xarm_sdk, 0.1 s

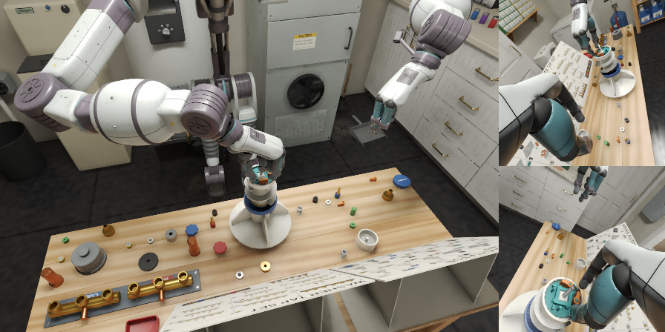R 583 8 271, 0 4 -100, 25 97 4, 20, tips 22 28 153, 23 81 155, 9 55 79. L 527 357 327, 0 0 -100, -52 85 0, 16, tips 21 -32 153, 23 -84 155, 9 -54 93. Camera 1079 -138 835, -68 15 -72, 23 97 -2
right.set_servo_cartesian([583.0, 8.4, 271.1, 177.8, -0.6, 165.8])
right.set_gripper_position(140)
right.move_thumb(22.0, 28.4, 153.1)
right.move_index(23.1, 81.5, 155.1)
right.move_middle(8.6, 55.3, 79.1)
left.set_servo_cartesian([527.4, 357.3, 326.8, 179.9, -0.3, -148.5])
left.set_gripper_position(115)
left.move_thumb(21.4, -32.2, 153.0)
left.move_index(22.8, -83.6, 154.7)
left.move_middle(8.9, -54.0, 93.0)

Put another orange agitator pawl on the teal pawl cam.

right.set_servo_cartesian([583.0, 7.4, 298.1, 177.7, -0.6, 165.8])
right.set_gripper_position(125)
right.move_thumb(22.0, 31.4, 153.1)
right.move_index(23.1, 83.5, 155.0)
right.move_middle(8.6, 54.3, 86.1)
left.set_servo_cartesian([530.5, 348.2, 301.8, 179.9, -0.3, -150.0])
left.set_gripper_position(120)
left.move_thumb(21.4, -31.8, 153.0)
left.move_index(22.8, -83.9, 154.7)
left.move_middle(8.9, -54.0, 93.2)
